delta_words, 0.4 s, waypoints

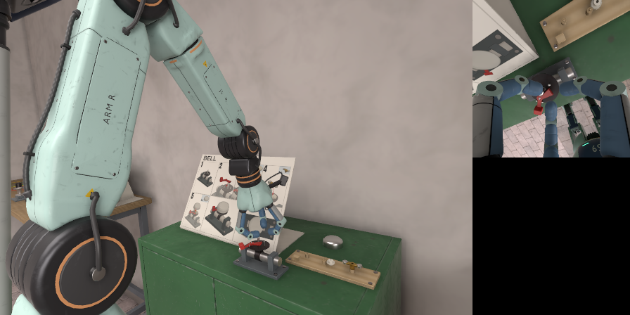R 54 287 661, 20 96 20, -11 23 -97, 26, tips 0 -22 132, 18 10 132, -18 10 132. Base. Camera 387, -1 13 99, 100 7 0

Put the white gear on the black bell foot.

R right 156 down 47 near 11 tipnear 10 ccw 16 tipleft 4 close 2t500501501i500500501m500500501 B500500500
